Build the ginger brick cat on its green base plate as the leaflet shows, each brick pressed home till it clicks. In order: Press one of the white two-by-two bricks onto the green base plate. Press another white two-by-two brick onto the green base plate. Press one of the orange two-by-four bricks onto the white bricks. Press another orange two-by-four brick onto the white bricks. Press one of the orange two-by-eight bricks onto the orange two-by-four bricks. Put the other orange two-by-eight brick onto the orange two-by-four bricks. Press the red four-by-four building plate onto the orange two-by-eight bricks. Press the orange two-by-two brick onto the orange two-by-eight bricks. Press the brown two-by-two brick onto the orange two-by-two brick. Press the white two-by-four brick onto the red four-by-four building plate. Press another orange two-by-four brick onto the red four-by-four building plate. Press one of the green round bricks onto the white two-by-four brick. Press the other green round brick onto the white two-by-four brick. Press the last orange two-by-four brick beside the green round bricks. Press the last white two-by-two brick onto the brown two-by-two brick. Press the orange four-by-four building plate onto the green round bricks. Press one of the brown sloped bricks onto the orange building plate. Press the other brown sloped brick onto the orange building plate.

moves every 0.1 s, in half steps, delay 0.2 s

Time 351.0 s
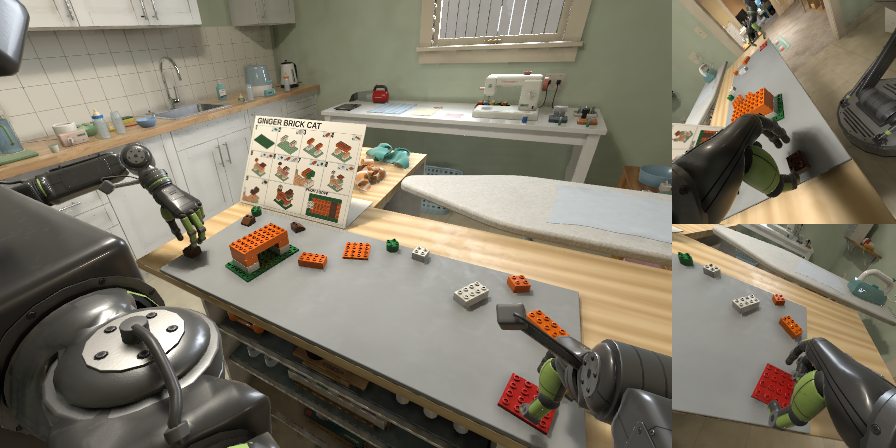C530 R564612317482597516567500574039t515509619i515583617m506543574r490540566l479539560e522549225 L399608421503600499411503546046t515484624i524423625m506423625r490460566l479461559e317569393

R500520500
R500522500
R498518499
R500514500
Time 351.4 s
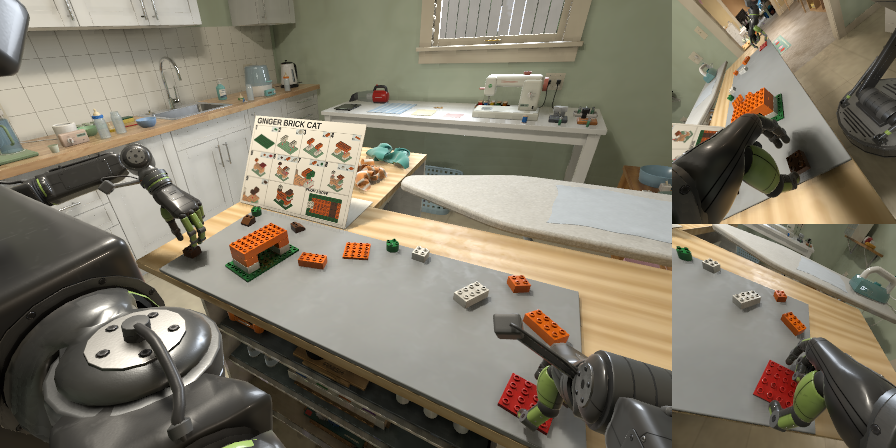C530 R563616317482597516567500574040t515509616i515584617m506543574r490540566l479539560e522549226 L399608421503600499411503546046t515484624i524423625m506423625r490460566l479461559e317569393

R500510500
R498506499
hold
hold
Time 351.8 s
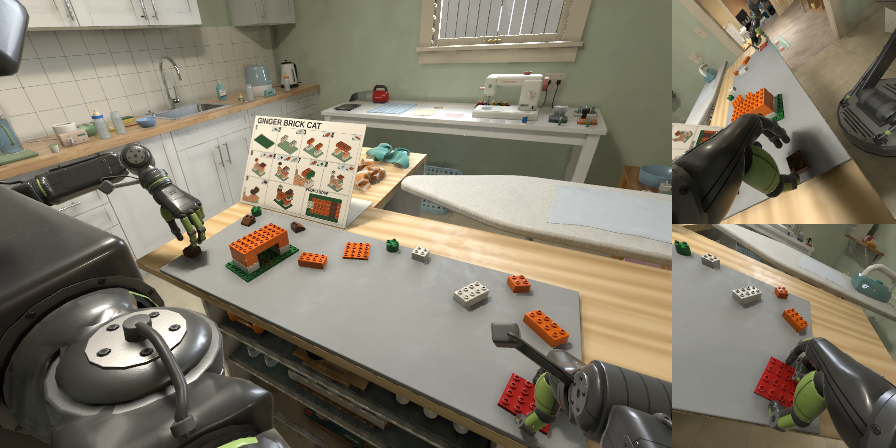C530 R564619317482597516567500574040t515509616i515584617m506543574r490540566l479539560e523549227 L399608421503600499411503546046t515484624i524423625m506423625r490460566l479461559e317569393

Rt500505493
hold
Rt500505493
Rt500500503i500496500
Rt500503504i501492499m500500498r500501498l500501498
Rt500504504i501491499m500500497r500500497l501500497
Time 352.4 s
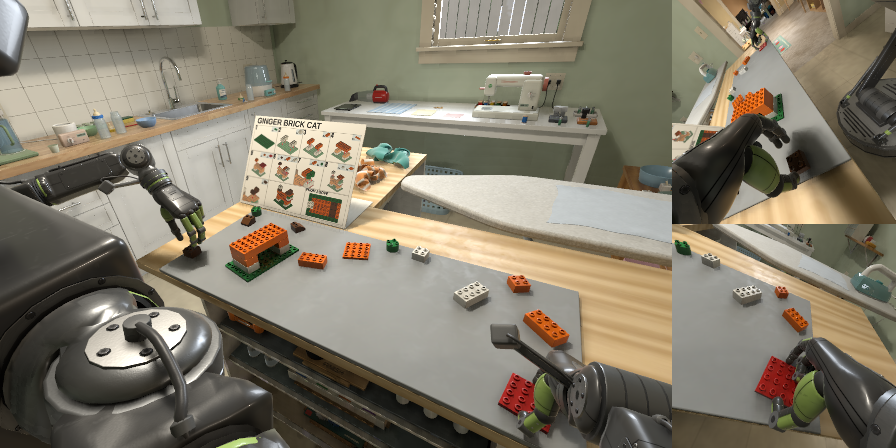C530 R563619317482597516567500574036t516513609i515585616m506543574r490540566l479539560e523549227 L399608421503600499411503546046t515484624i524423625m506423625r490460566l479461559e317569393

Rt500504500i500493498m500500497r500500497l501500497
Rm500500497r500500497l501500497
Rm500500497r500500497
Ri500496500m500500497r500501498l500501498
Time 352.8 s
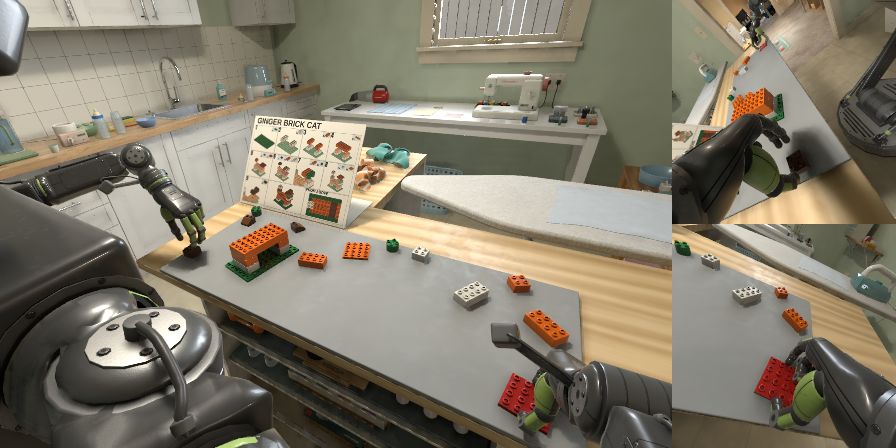C530 R564619317482597516567500574035t515513613i516582616m506543572r490540564l479539558e523549227 L399608421503600499411503546046t515484624i524423625m506423625r490460566l479461559e317569393

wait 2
R498502499
R498494499
R495484504
R485472514t500504500i501495499m500501499r500501499l500500499e500506500
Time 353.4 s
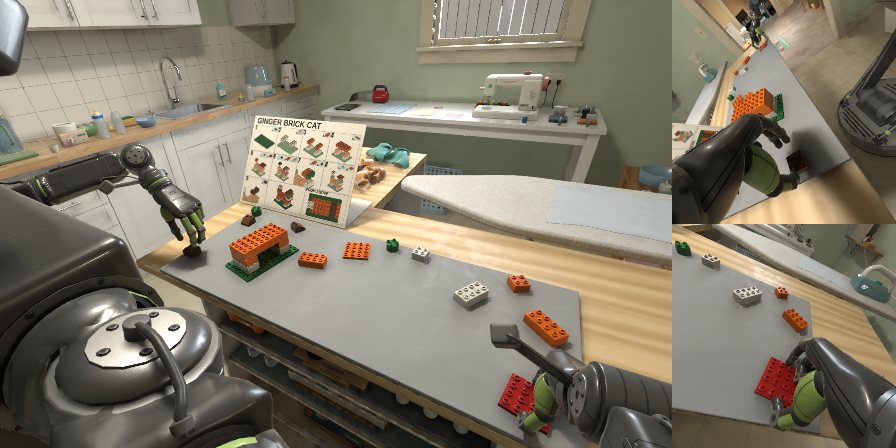C530 R563619317482597516567500574034t515513612i515582615m506543568r490541560l479540555e523549227 L399608421503600499411503546046t515484624i524423625m506423625r490460566l479461559e317569393

R471466531t500505499i501494498r500501498l500501498e503508502
R449470552t500506499i501493498m500501498
R432478570t501507499m500500497r500501498l500501498
R426482575499500502500t500507499m500500497r500501498
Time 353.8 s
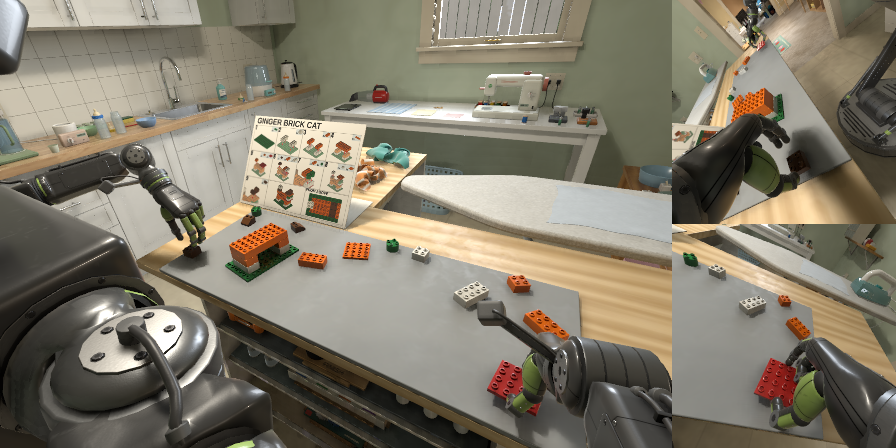C530 R560614320482597516567500574035t515513613i515581615m506544567r490542560l478540554e523550227 L399608421503600499411503546046t515484624i524423625m506423625r490460566l479461559e317568393

R425484577l500501498
R427486574m500501499r499501498
R426488575
R424488574
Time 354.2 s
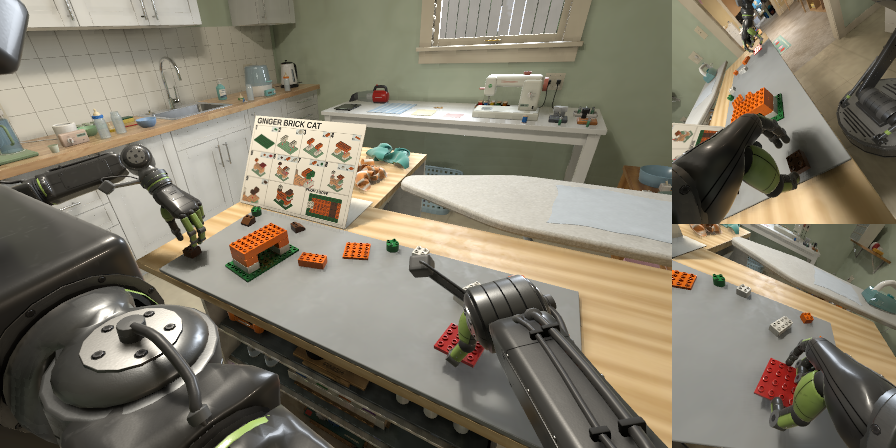C530 R543610338482597516567501574035t515513612i515581615m506544564r490543557l478542551e530551235 L399608421503600499411503546046t515484624i524423625m506423625r490460566l479461559e317568393

R426486573
R422486570
R419486568e530508608
R417486567e524504614
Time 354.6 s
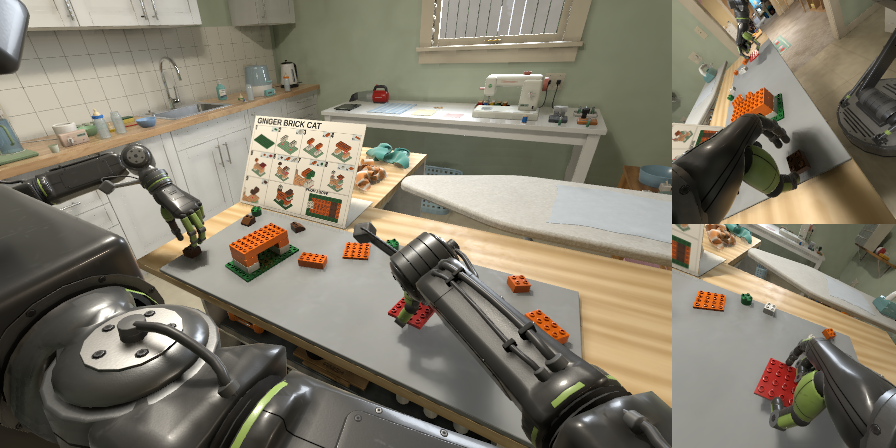C530 R526607355482597516567501574035t515513612i515581615m506545563r489543556l478542551e539554252 L399608421503600499411503546046t515484624i524423625m506423625r490460566l479461559e317568393

R416486561e512502620
R413486559
R411486555
R412486554
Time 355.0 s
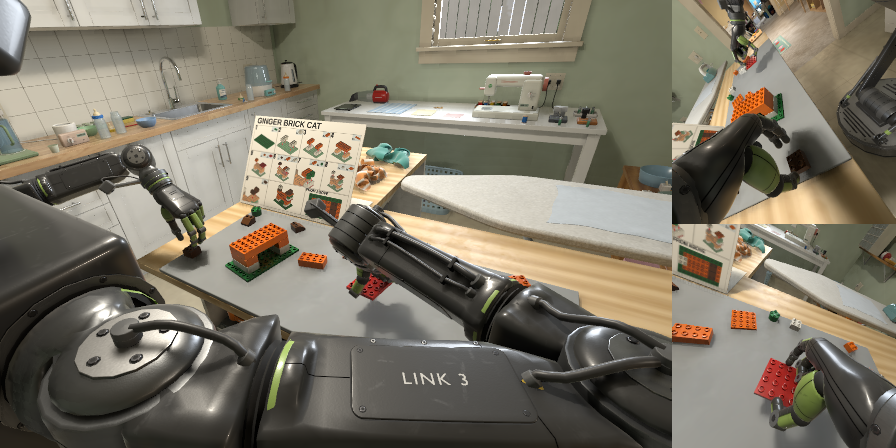C530 R508604370482597516567501574035t515513612i515581615m506545563r489543556l478542551e544556277 L399608422503600499411503546046t515484624i524423625m506423625r490460566l479461559e317569393

R410484550
R407484547e460496621
R405486546e451488617
R406486542
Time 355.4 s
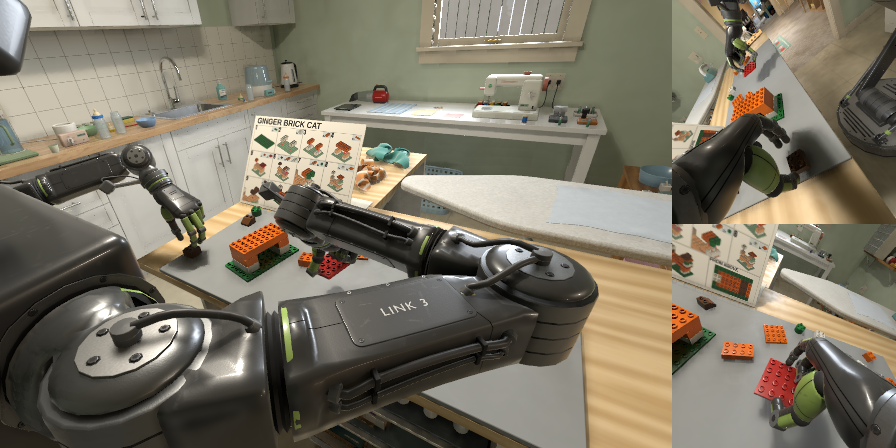C530 R488601382481597516567501574035t515513612i515581615m506545563r489543556l478542551e541557304 L399608422503600499411503546046t515484624i524423625m506423625r490460566l479461559e317569393

R407486540
R405486539
R405486539500500500500e420490588
R405486539e419486578
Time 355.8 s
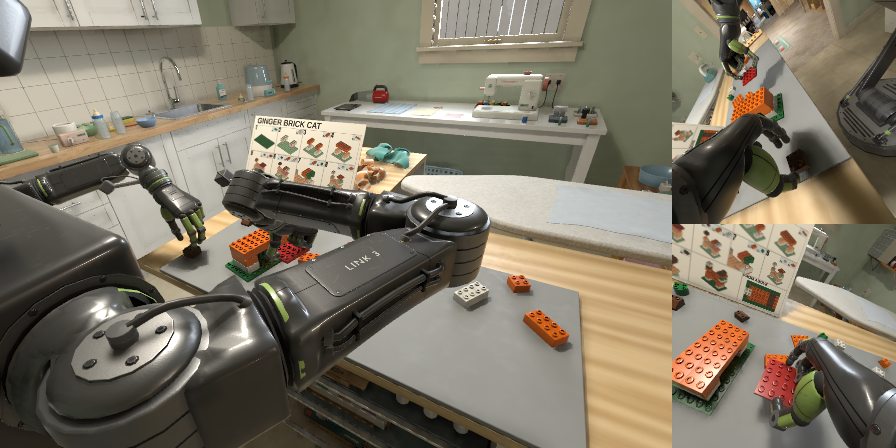C530 R469599391482597516567501574035t515513612i515581615m506545563r489543556l478542551e529555328 L399608422503600499411503546046t515484624i524423625m506423625r490460566l479461559e317569393

R409488537
R420496532
R437500525
R462508513
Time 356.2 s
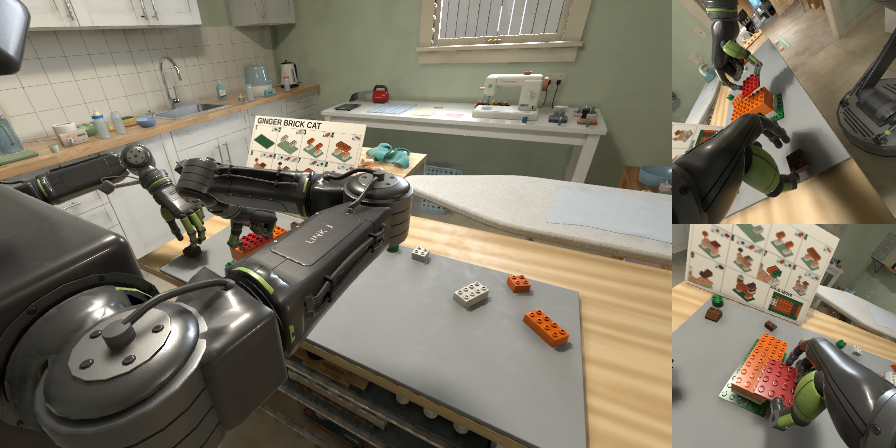C530 R446596401482597516567501574035t515513612i515581615m506545563r489543556l478542551e511553346 L399608422503600499411504546046t515484624i524423625m506423625r490460566l479461559e317568393

R485510504
R497506501
R501502498
hold
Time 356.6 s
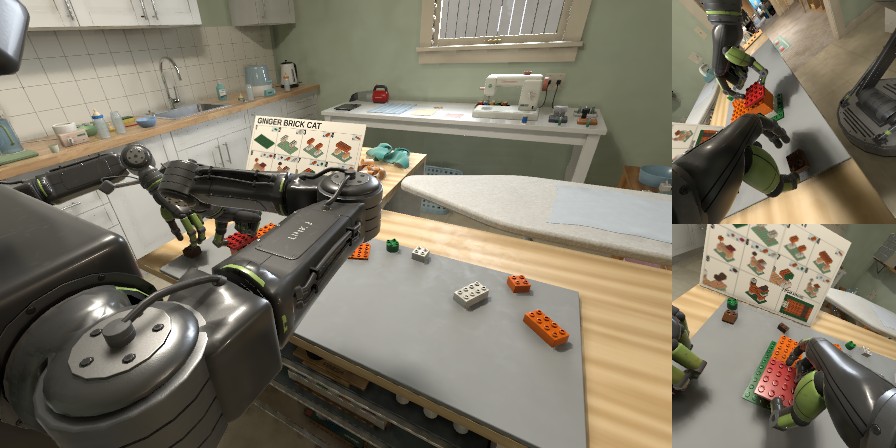C530 R439598404482597516567501574035t515513612i515581615m506545563r489543556l478542551e502555351 L399608422503600499411504546046t515484624i524423625m506423625r490460566l479461559e317569393

hold
hold
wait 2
R503498495
hold
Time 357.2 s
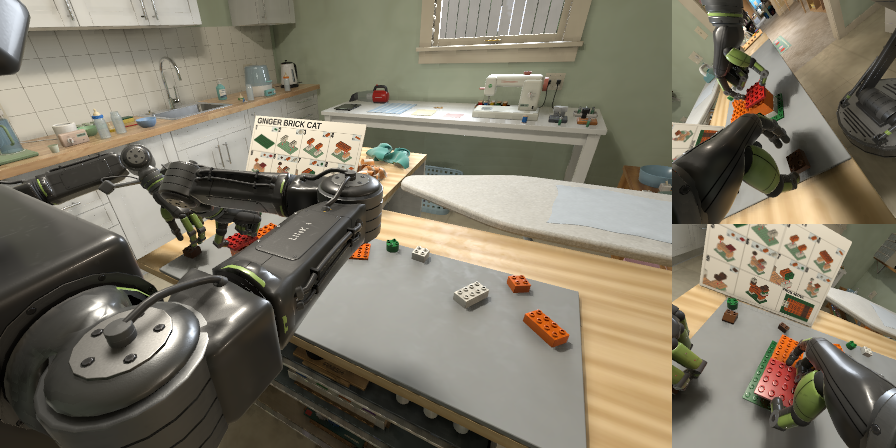C530 R439599404482597516567501574035t515513612i515581615m506545563r489543556l478542551e502555351 L399608422504600499411504546046t515484624i524423625m506423625r490460566l479461559e317568393

Rt501507499m500500499
hold
hold
R501498496502500501500
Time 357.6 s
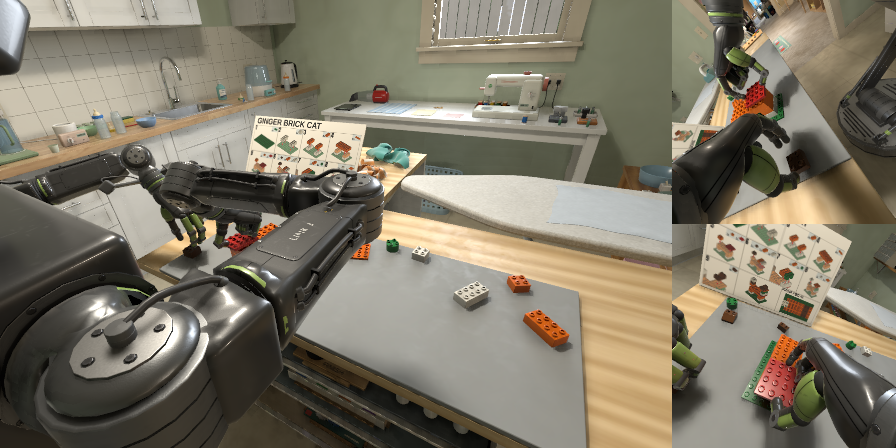C530 R439599404482597516567501574035t515513613i515581615m506545563r489543556l478542551e503555351 L399608422503600499411504546046t515484624i524423625m506423625r490460566l479461559e317568393

R502498497505500503500
R504500498509500508500
R505502496512500511500
R505502496509500508500
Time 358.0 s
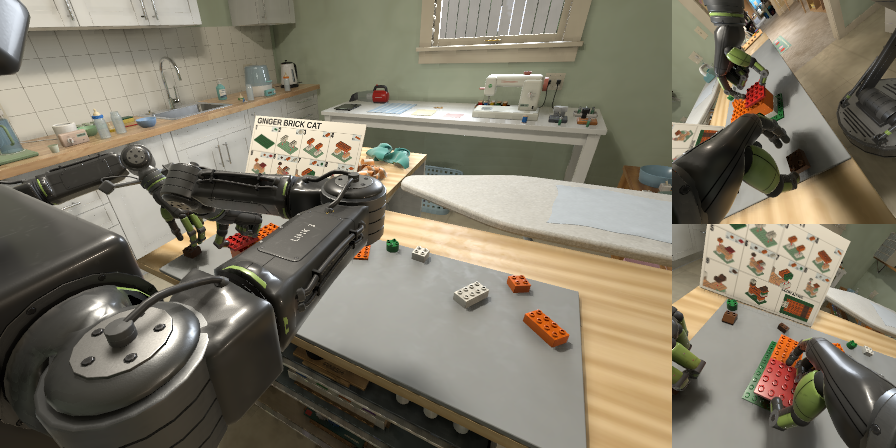C530 R439599404480596518567500574035t516513613i515581615m506545562r489543556l478542551e503556351 L399608422504600499411504546046t515484624i524423625m506423625r490460566l479461559e317568393

R502502497504500505500
R499502497503500502500
R499506497e500500500
R501506498e503498499
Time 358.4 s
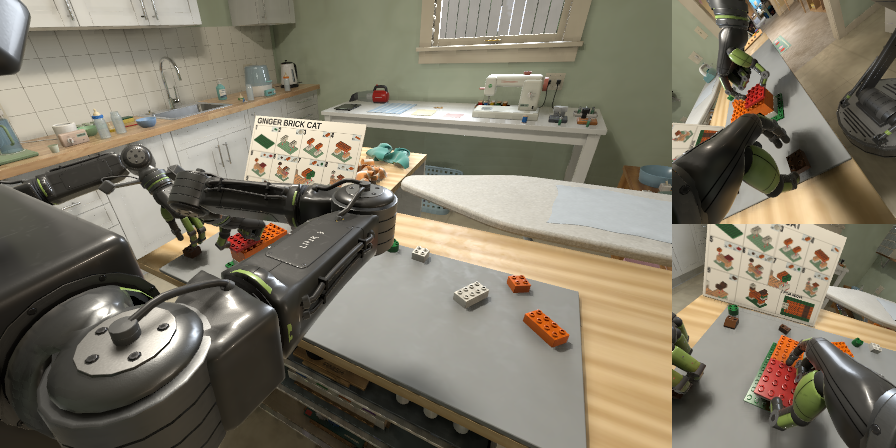C530 R439600404474594523567500574035t516513613i515581615m506545562r489543556l478542551e507558349 L399608422504600499411504546046t515484624i524423625m506423625r490460566l479461559e317568393

R501504498
R501504496
R501502496
hold
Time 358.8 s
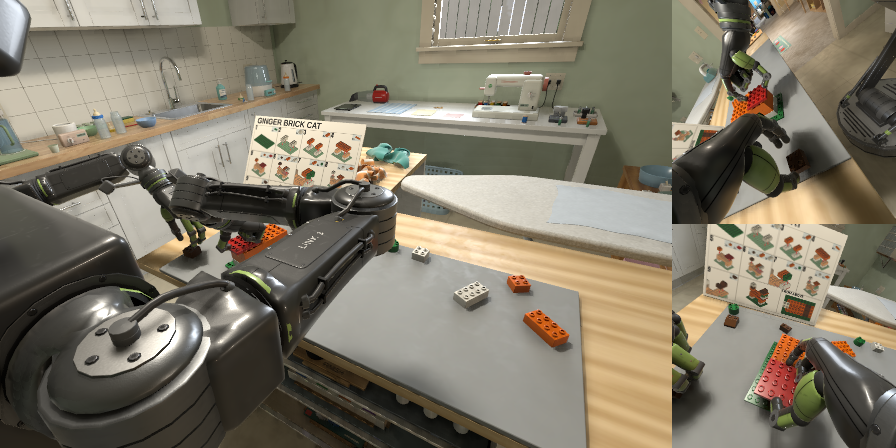C530 R439601404474594524567499574035t516513612i515581615m506545562r489543556l478542551e507559348 L399608422503600499411504546046t515484624i524423625m506423625r490460566l479461559e317569393

hold
R502500497
R504500498499498502500
R503500499
R500502500
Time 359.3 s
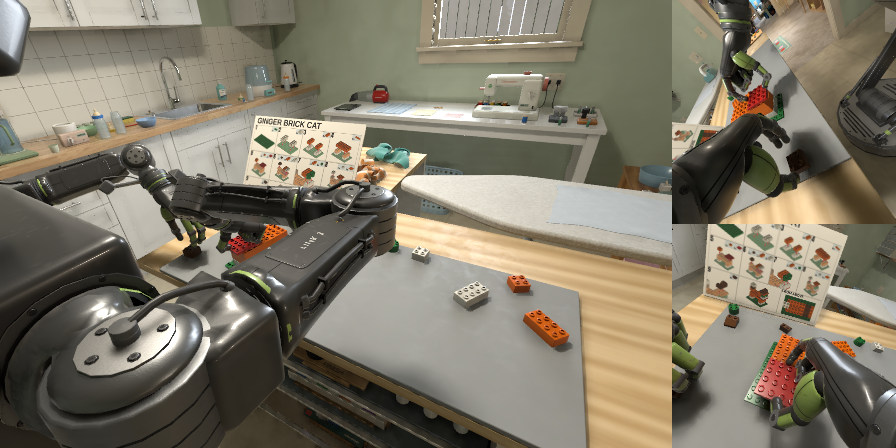C530 R439601404474594524567499574035t516513612i516581614m506545562r489543556l478542551e507559348 L399608422504600499411504546046t515484624i524423625m506423625r490460566l479461559e317569393

R497502498
R495500497
R499500494
R500500493
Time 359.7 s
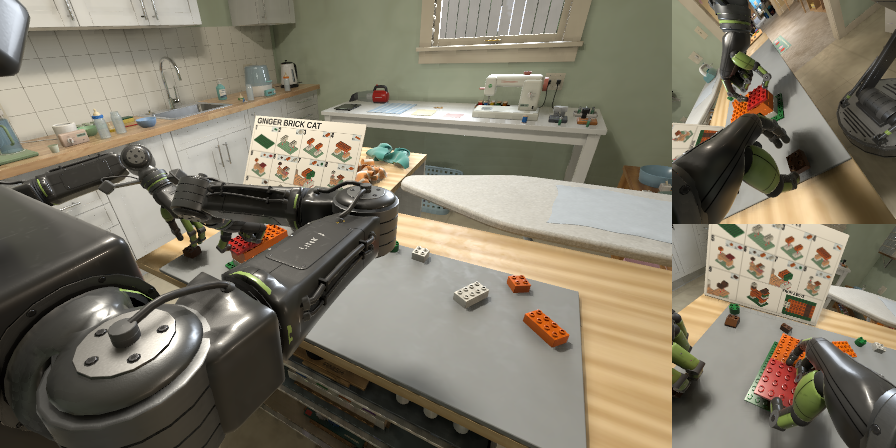C530 R439601404474594524567500575035t516513612i515581614m506545562r489543556l478542551e507559348 L399608422503600499411504546046t515484624i524423625m506423625r490460566l479461559e318569393

R503502495
R505502496
R502502497
R498502499
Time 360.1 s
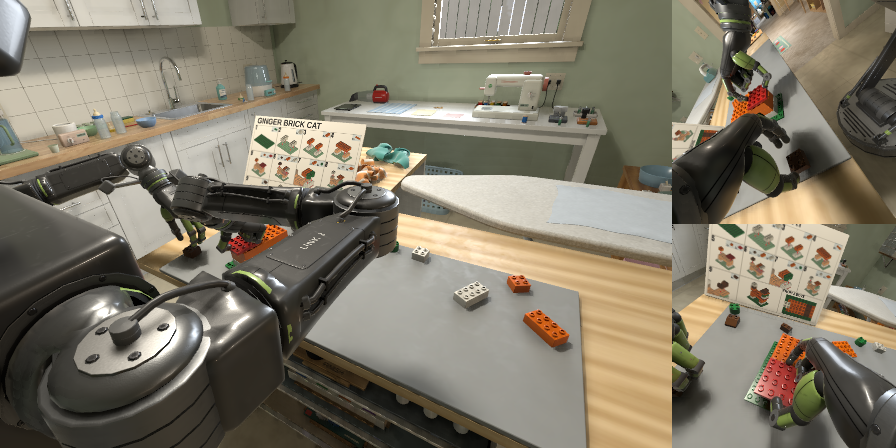C530 R439601404474593524566500575035t516513612i516581614m506545562r489543556l478542551e508559348 L399608422504600499411504546046t515484624i524423625m506423625r490460566l479461559e317569393

R499506497
R499510497
R499514497
R499514497
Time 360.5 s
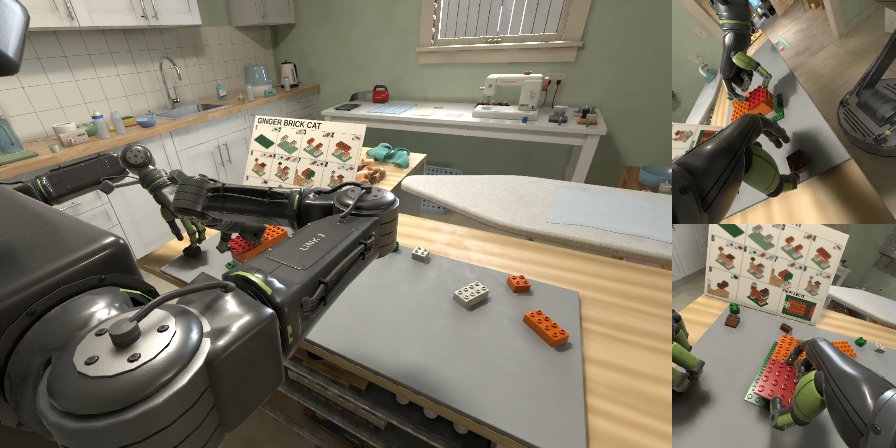C530 R439602404474593524566499575035t516513612i516581614m506545562r489543556l478542551e507559348 L399608422503600499411504546046t515484624i524423625m506423625r490460566l479461559e317569393

R499514497
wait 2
R499508497t500504499i500497500
R499502497t500501500i500500501
R499500497t500498503i500502504
R499498497t500496507i500504507
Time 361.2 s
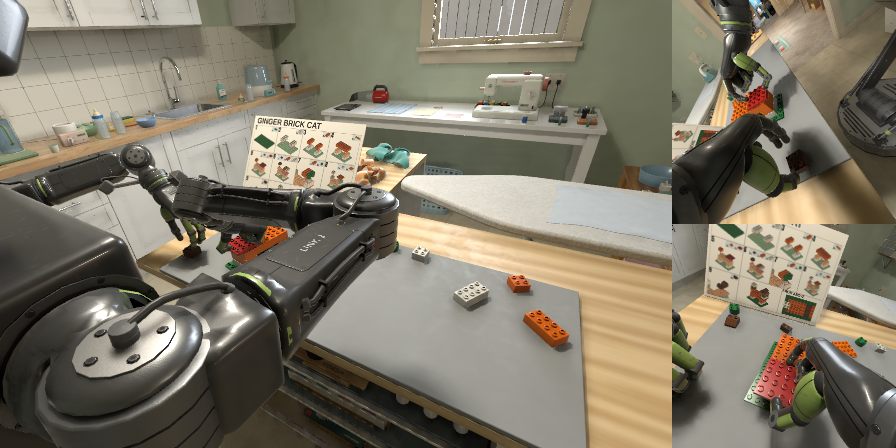C530 R440602404474593524566499575036t516512612i516581613m506545562r489543556l478542551e507560348 L399608422504600499411504546046t515484624i524423625m506423625r490460566l479461559e318569393

R499496494t500496507i500505507
R499490494t500498505
R499482497i500502503
R501476498
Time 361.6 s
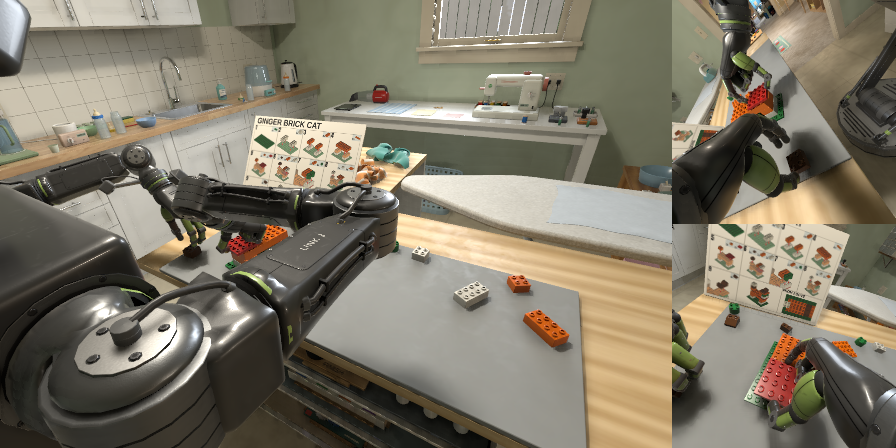C530 R439601404474594524566500575042t516508618i516585620m506545562r489543556l478542551e507559348 L399608422503600499411504546046t515484624i524423625m506423625r490460566l479461559e317569393

R501476498t500499501i499500500m500499504r500498503l501498502e495480504
R499482497t499500498i499496493m500498512r501497510l501497509
R498492499496500495500t500509489i501489485
R497498501492500490500t500511486i501490487
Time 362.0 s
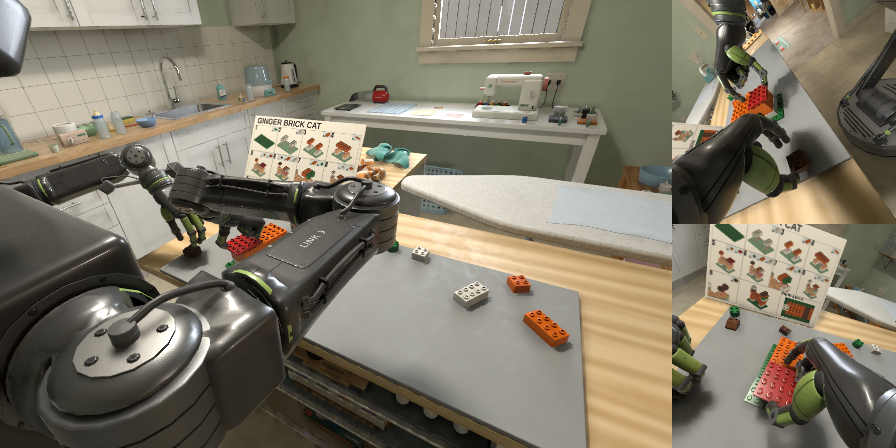C530 R439597404474594523567500575043t516508620i516587622m506545563r490543556l478542551e507557348 L399608422503600499411504546046t515484624i524423625m506423625r490460566l479461559e317569393

R496502502492500490500t500509489i501491492
R494502501491500492500t501507495i501491498
R496502502491500492500t501511499i501488500
R496502502491500489500i501495500
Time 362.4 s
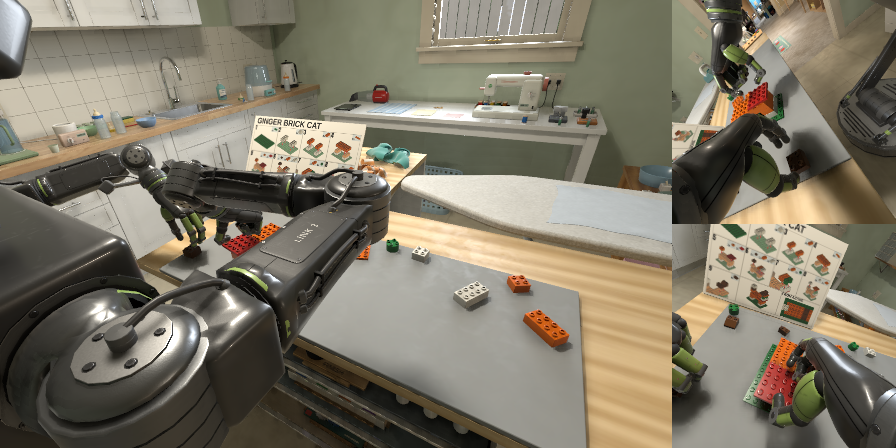C530 R439597405479596519566500575026t516518608i516575608m506543574r490540566l479539560e504555350 L399608422503600499411504546046t515484624i524423625m506423625r490460566l479461559e317569393

R497502501492500490500t501507500i501495500
R496502499492500490500t500504500
R496504502492500490500t499495499i500497499
R496504502492500490500t500503497i501490496m500500498r500500498l500500498
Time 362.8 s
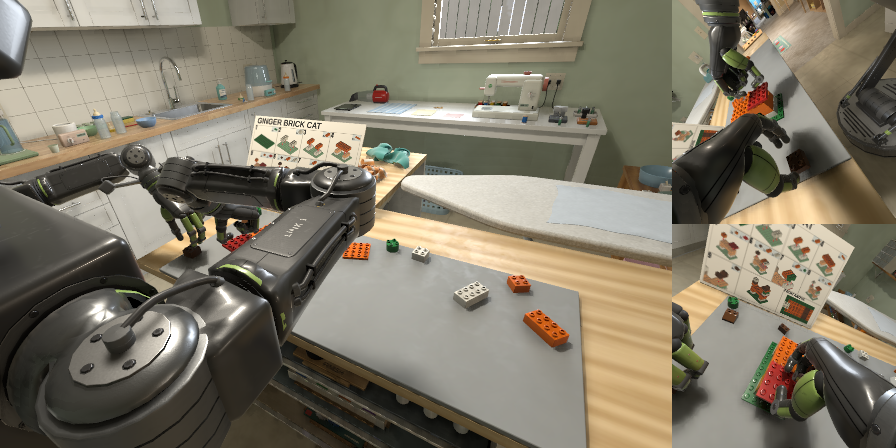C530 R438598405486598512566500575011t517529607i518566608m506543574r490540566l479539560e500553353 L399608422503600499411504546046t515484624i524423625m506423625r490460566l479461559e317569394

R496502502490500490500t500500499i500499500m500501500r499500500l501500500
R496502502490500490500t501508497i501494497m500500498r500500499l500500499
R494502501492500490500t500500501i499505502m500500501r500500501l500500501
R497504501494500491500
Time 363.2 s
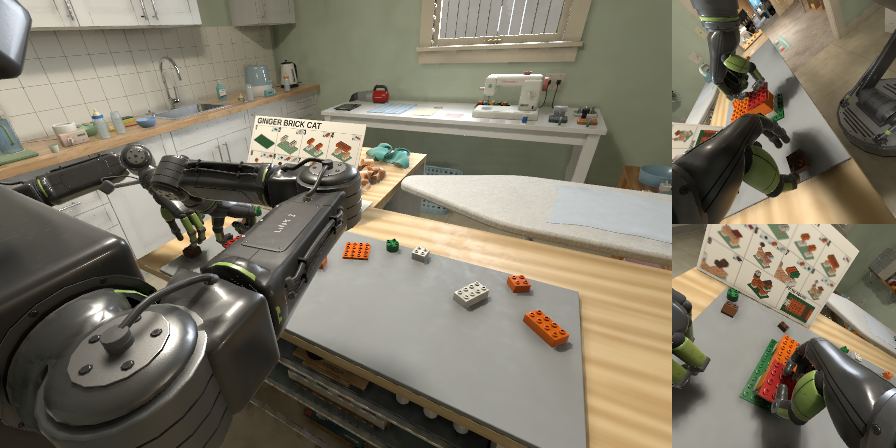C530 R437599406493600507567500575007t517529605i518559606m507543573r490540565l479539559e494552355 L399608422503600499411504546046t515484624i524423625m506423625r490460566l479461559e317569393

R498508499496500495500t500498502
R501514498
R499516497
R499516497
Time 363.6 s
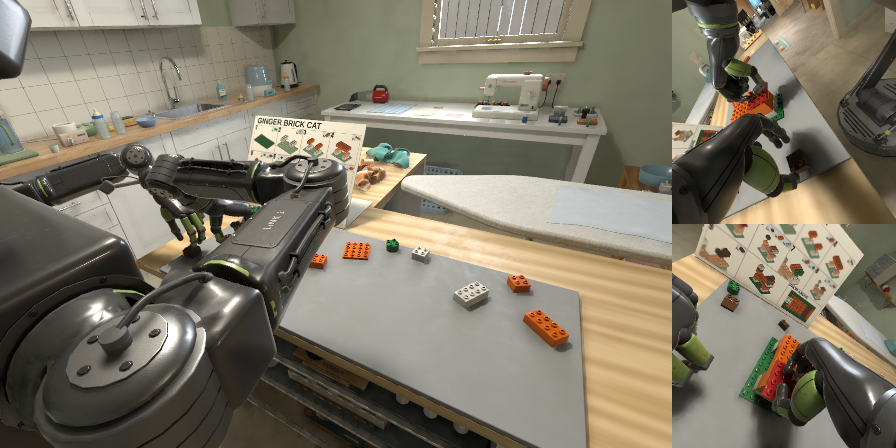C530 R437601407500600500567500574007t517531606i518563607m507543574r490540566l479539560e490551356 L399608422504600499411504546046t515484624i524423625m506423625r490460566l479461559e317569394

R501520496
R501526496i500501502e493506503
R502530497i499502503
R502536497t500504499i500499501m500500499r500500499l500500499
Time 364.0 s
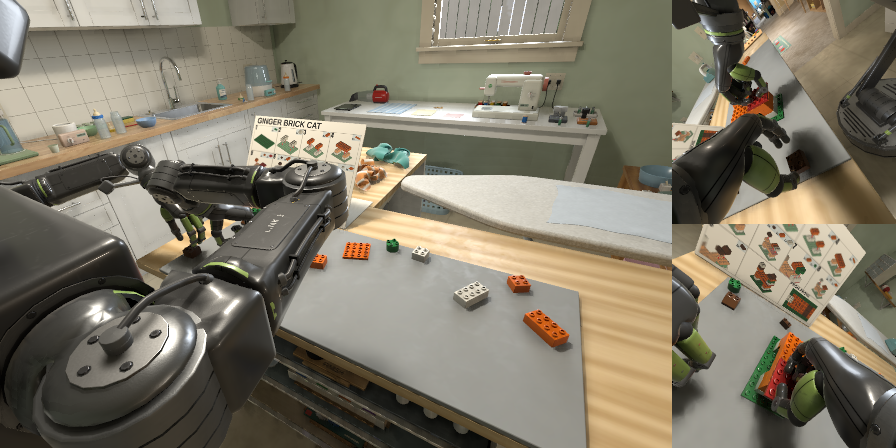C530 R437603407500600501567499575007t518531606i518563605m507543574r490540566l479539560e490553356 L399608421504600499411504546046t515484624i524423625m506423625r490460566l479461559e318569394

Rt501507498i501495500m500500497r500500497l501500497
Rt501511496i501491499
R504526498t502514495i502489498m500500497r500500497
R504516498i502488497m500500497r500500497l501500497
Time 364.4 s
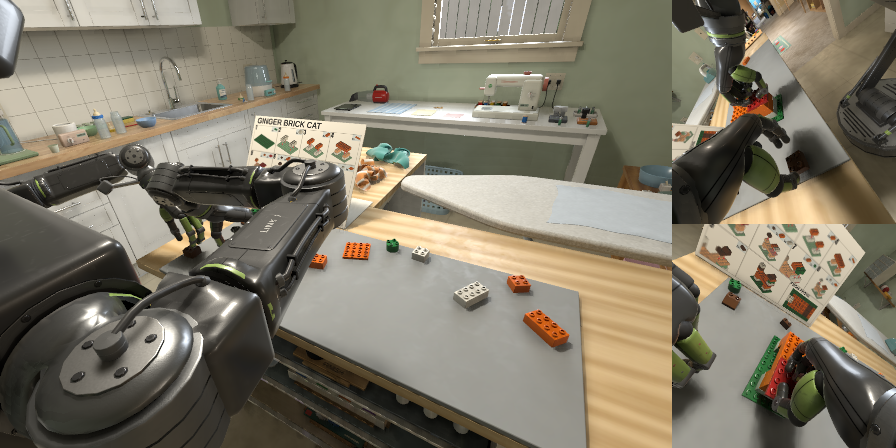C530 R436604407500600502567499574007t517532605i518564604m507543573r490540565l479539559e490552356 L399608421504600499411504546046t515484624i524423625m506423625r490460566l479461559e318569394

R504504498m500500497
R501494498i501489497l500500498
R501482498t500507497i500497500m499500500l500500501
R501474496t499492503i499507504m500500502r500500503l500500503
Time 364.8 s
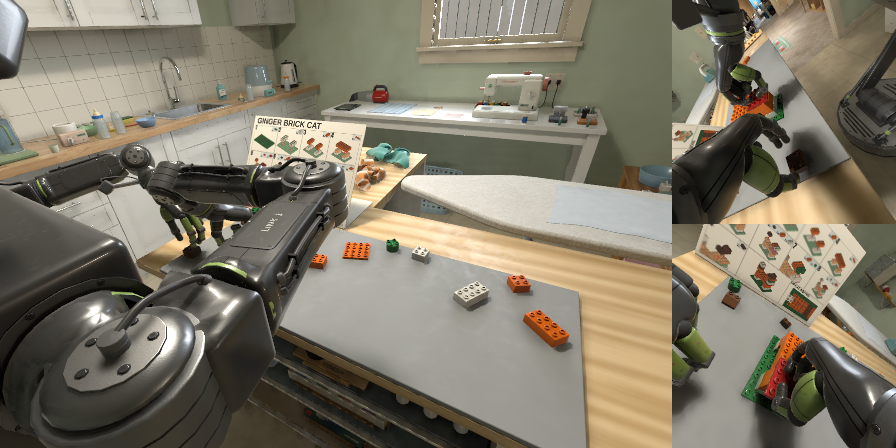C530 R437603407500600500567500575002t518535605i519559604m507543569r490540561l479539555e490552356 L399608422504600499411504546046t515484624i524423625m506423625r490460566l479461559e318569394

R506476492t499487504i498511505m500501504r500500504
R512484486t499488504m500501504r500500504l500500502
R523492477m500500502l500500502
R531498473t500500501i500499501m500500502r499500502
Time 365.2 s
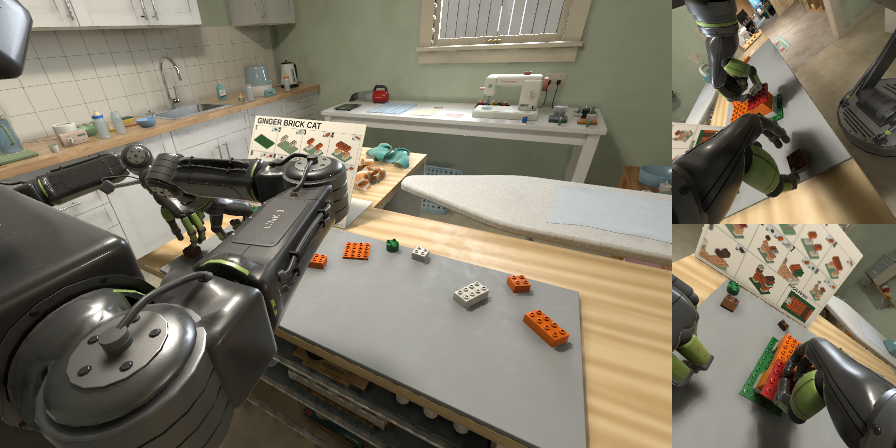C530 R437600407500600500567500575001t518536604i519560606m506543570r491540563l479539557e491550356 L399608422504600499411504546046t515484624i524423625m506423625r490460566l479461559e318569394

R523506477i500498500l500500502
R512512486m500500502
R505514493
R501514496
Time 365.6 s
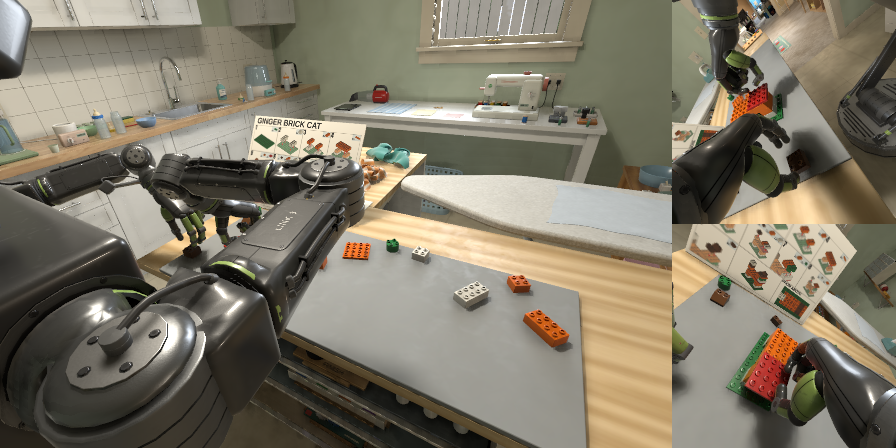C530 R442600402500600500567500575008t518530607i518564608m506544573r490540566l479539559e497551354 L399608422503600499411504546046t515484624i524423625m506423625r490460566l479461559e318569394

R502514497
R501514498
R499520497
R498524496t499499500e493506503
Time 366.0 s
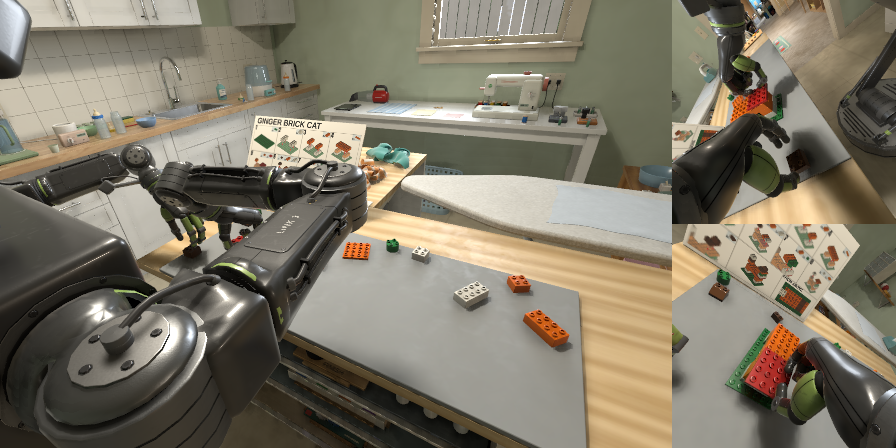C530 R443603402500600500567500574007t518531607i518563607m506544574r490540566l479539560e497552354 L399608422504600499411504546046t515484624i524423625m506423625r490460566l479461559e317569393

R498528496t500502498i500499501m500500499r500501499l500500499
R498534496t500506497i501496500m500500497r500500497l501500497
R498534496t500509497i501494499
Ri501492500m500500497r500500497
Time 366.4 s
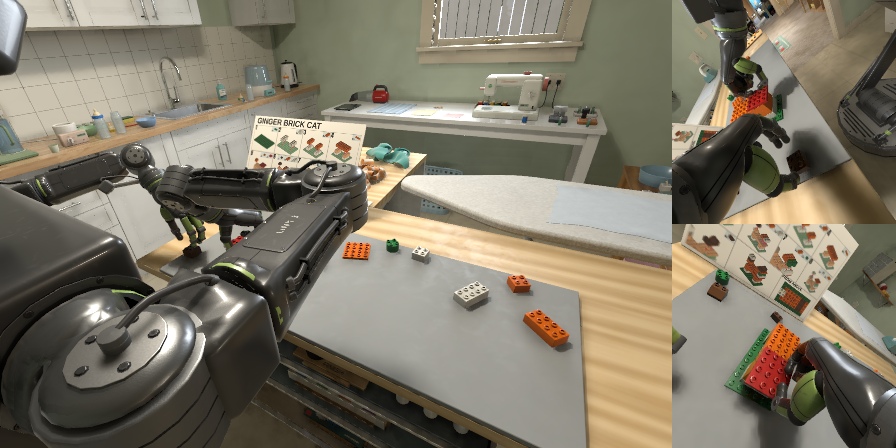C530 R443604402500600502567498574007t518531605i518562604m506544574r490540566l479539560e497552354 L399608421504600499411503546046t515484624i524423625m506423625r490460566l479461559e318569394

R499524497t500508497i501491499m500500497r500500497l501500497
R499514497m500500497
R499502497i500494500m500500497r500500497
R499490497t500506498i500497501l500500498
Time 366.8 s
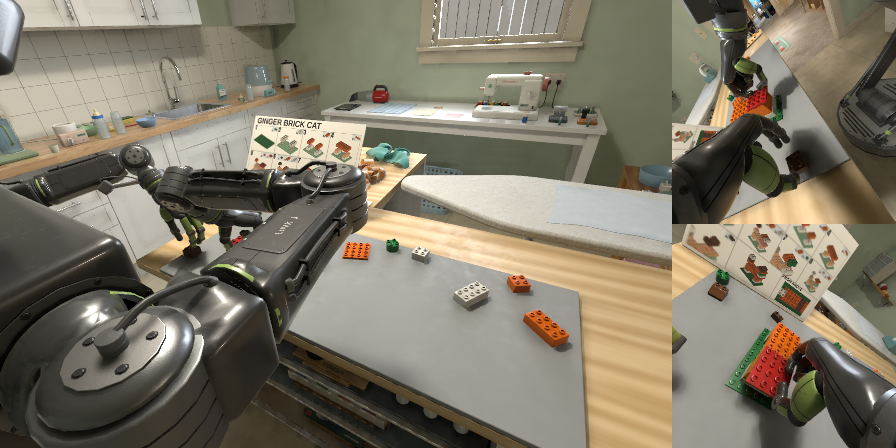C530 R443604401500600502567499574004t518533605i519560604m507544570r490540562l479539556e497553354 L399608421504600499411504546046t515484624i524423625m506423625r490460566l479461559e317569393

R501480498t500503499i500501502m499500500r500501500l500501500
R501474498t500494502i499507503m500500502r500500502l500500502
R496478499t499490504i498509503r500501505l500500505
R489484505t499492502m500500502
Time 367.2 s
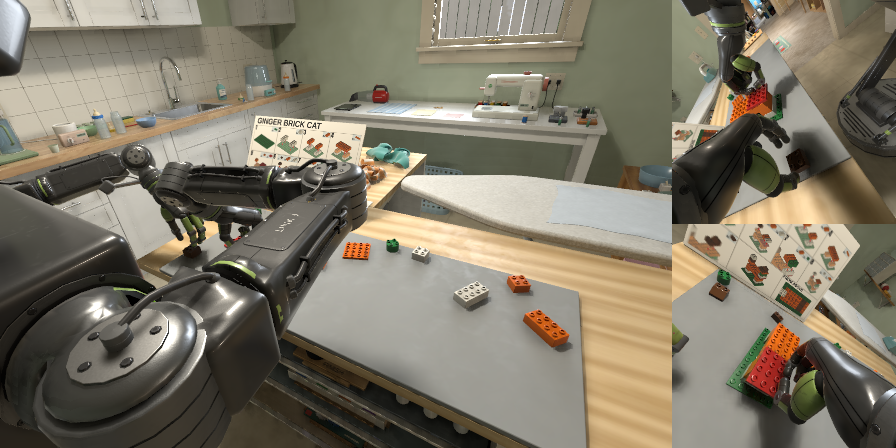C530 R443602402500600500567500575000t518538603i519556605m506544567r490540560l479539554e497552354 L399608422503600499411504546046t515484624i524423625m506423625r490460566l479461559e317569393

R479492517i499504501m500500505r500501503l500500503
R471498524t500501500i500500501r500500502
R476508517t500504499i500496499m500500503r500500501
R490516508t500501500i500499500m500500501
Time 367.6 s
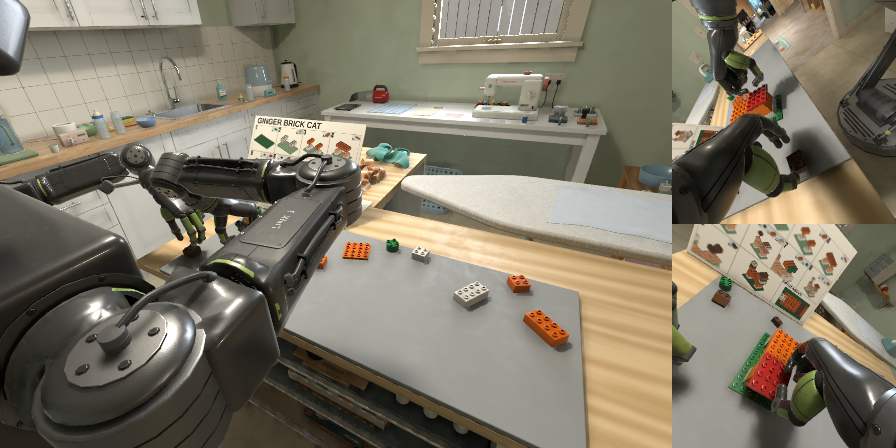C530 R440599404500600500567500575010t517529606i518565607m506544571r490541565l479539559e494550355 L399608422503600499411504546046t515484624i524423625m506423625r490460566l479461559e317569393

R499518502t501505499i501495498m500500499r500500499l500500499
R499518497t500499501i500500501m500500501r500499500l500500501
R499520497e493504503
R499522497r500500501
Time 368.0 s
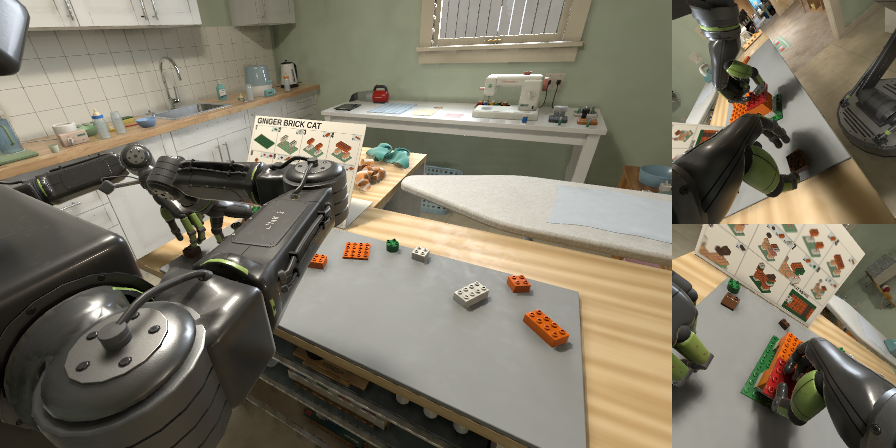C530 R437601407500600500567500574007t517531606i518563607m506543574r490541566l478539559e490552356 L399608422503600499411504546046t515484624i524423625m506423625r490460566l479461559e317569393

R498522496i499503503
Ri499504504
Rt500498501i499505504
Rt500497502i499505505
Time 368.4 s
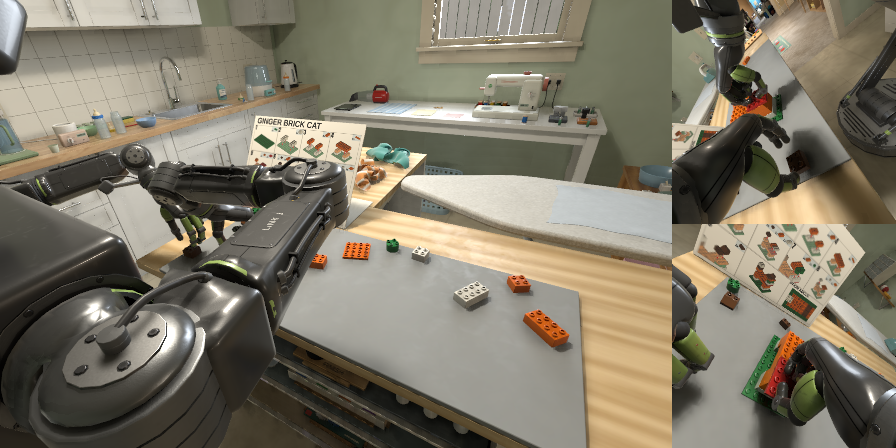C530 R437604407500600502567499574005t518532605i518560605m506543574r490540566l478539560e490552356 L399608421504600499411503546046t515484624i524423625m506423625r490460566l479461559e318569393

R499522494t499497502i498506505
R498528496i498506506
R498534496t499496502i498507506
Rt499496503i498507507
Rt499495503i498508507
R498524496t500499502i499503504l501500499
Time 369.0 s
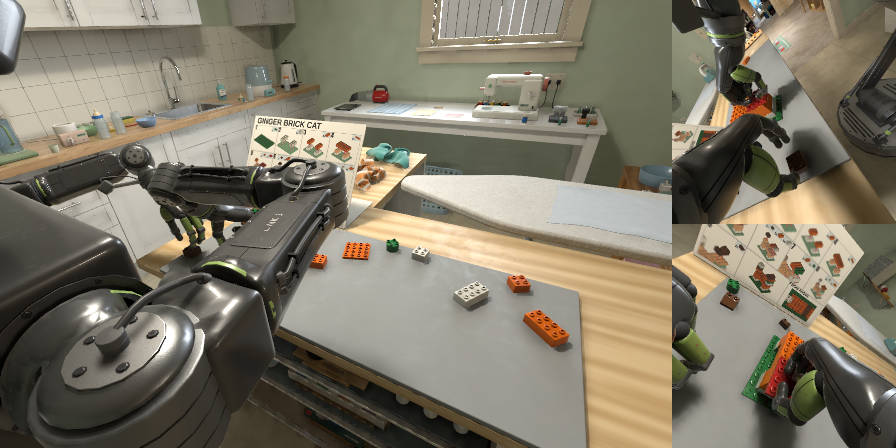C530 R437604407500600502567498574005t518532605i518561605m506543574r490540566l478539560e490552356 L399608421504600499411504546046t515484624i524423625m506423625r490460566l479461559e318569393

R498516496t500502500i500499501m500500497r500500497l501500498
R498504496t501505499i501496500l501500497
R498492496t501506498
R498480496t500503499i500498500l500500499
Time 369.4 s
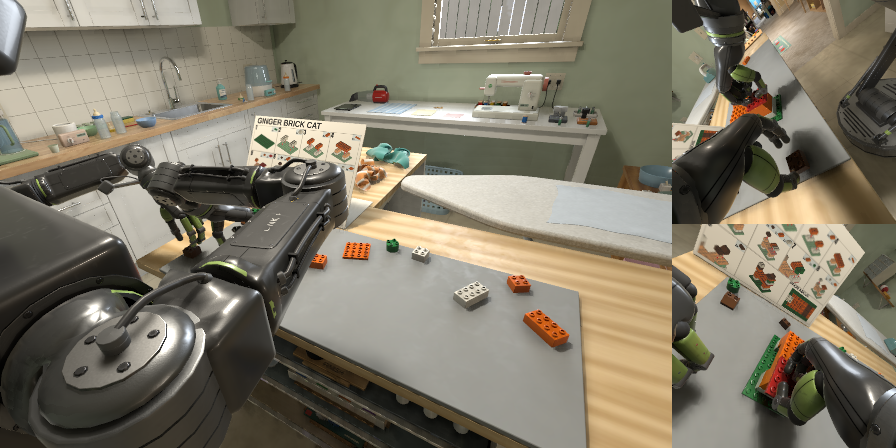C530 R437604407500600502567499574004t518533605i518561605m506543574r490540566l479539560e490552356 L399608421504600499411504546046t515484624i524423625m506423625r490460566l479461559e317569393

R501472496t499496501i499503502m500500502r500500502l500500501
R502466494t499492503i499507503l500500502
R502464497t499492502i499506502m500500502e498468499
R502472497m500500501r500500501e493460500
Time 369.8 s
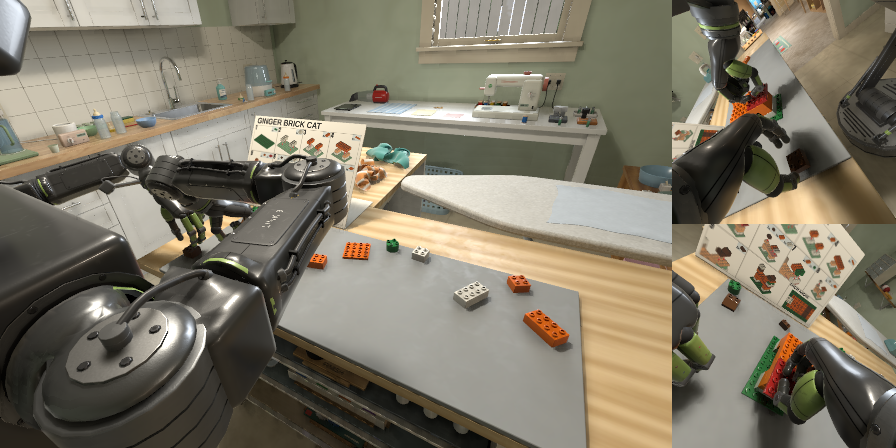C530 R436600407500600500567500575000t518536604i519559606m506543572r490540564l479539557e490551356 L399608422504600499411504546046t515484624i524423625m506423625r490460566l479461559e317569393

R501482498e493470500
hold
hold
hold
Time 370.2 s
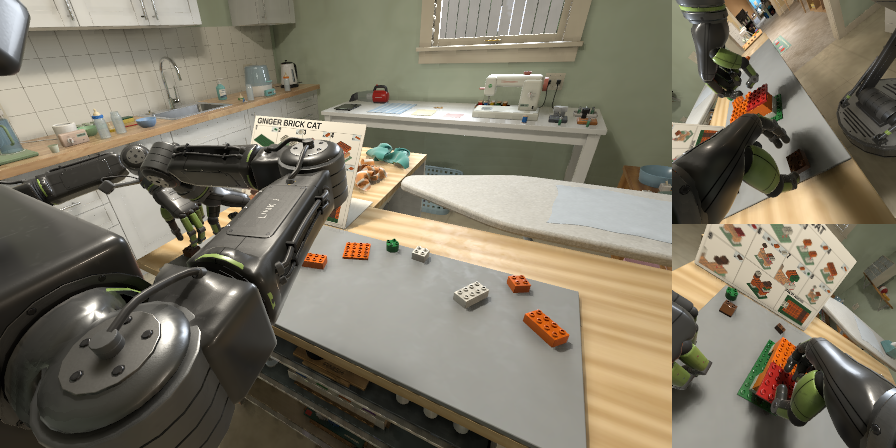C530 R437595407500600500567500575010t517529606i518565608m507543574r490540566l479539559e490544356 L399608422503600499411504546046t515484624i524423625m506423625r490460566l479461559e317569393

R504498498500486500500t500502500i500498500
R504500498500470500500t501507498i501494498m500500498r500501498l500500499
R507502497500466500500t500503499i500497499m499500500r499500500l500499500
R507502497500466500500t501507497i501493497m500500498r500500498l500500498
